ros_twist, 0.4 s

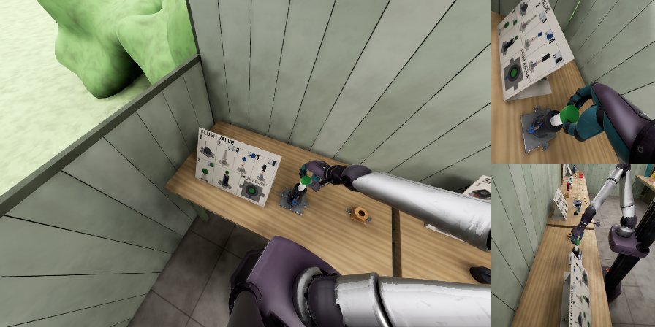R 405 175 228, 0 1 -100, 56 83 1, 29, tips 15 24 124, 24 68 125, 5 68 125, -10 43 56, -22 41 51. Base. Camera -2 195 837, 44 32 -84, 59 -81 0

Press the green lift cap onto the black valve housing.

twist: {linear: {x: 0.000, y: 0.001, z: -0.002}, angular: {x: 0.00, y: 0.00, z: 0.00}}
gripper: {position: 0.015}
thumb: {thumb_x: 0.000, thumb_y: 0.000, thumb_z: 0.000}
index: {index_x: 0.000, index_y: 0.000, index_z: 0.000}
middle: {middle_x: 0.000, middle_y: 0.000, middle_z: 0.000}
ring: {ring_x: 0.000, ring_y: 0.000, ring_z: 0.000}
little: {little_x: 0.000, little_y: 0.000, little_z: 0.000}
cmd_vel: {linear: {x: 0.000, y: 0.000}, angular: {z: 0.000}}
